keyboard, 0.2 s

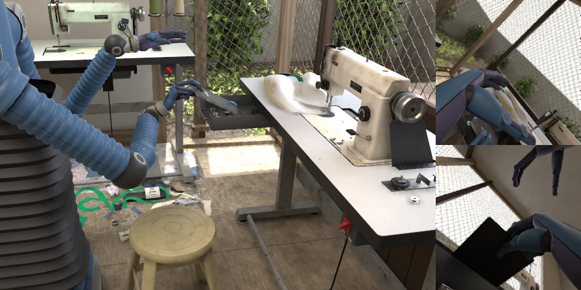R -57 570 1683, 98 -1 21, -1 -100 2, 12, tips 14 27 144, 23 54 142, 6 54 141, -9 35 58. L -151 357 1694, 93 -7 -36, -36 3 -93, 116, tips 15 27 139, 23 -111 142, 6 -111 142, -11 -111 137. Camera 1345, 1 43 90, 100 -3 0

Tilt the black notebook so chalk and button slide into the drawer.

R> d3 r6 w1 j2 x12
